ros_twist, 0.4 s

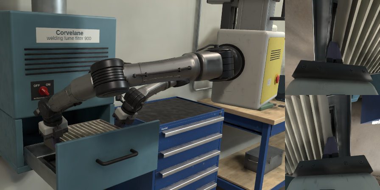R 500 192 96, 48 5 -88, -15 -98 -14, 0. L 566 495 94, 22 -22 -95, -26 -95 16, 0. Base. Camera -339 1197 550, 56 -80 -22, -81 -58 4

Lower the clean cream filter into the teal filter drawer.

right_twist: {linear: {x: 0.005, y: -0.001, z: -0.041}, angular: {x: -0.01, y: 0.00, z: -0.03}}
right_gripper: {position: 0.000}
left_twist: {linear: {x: 0.010, y: -0.002, z: -0.041}, angular: {x: 0.00, y: 0.01, z: -0.01}}
left_gripper: {position: 0.000}
cmd_vel: {linear: {x: 0.000, y: 0.000}, angular: {z: 0.000}}
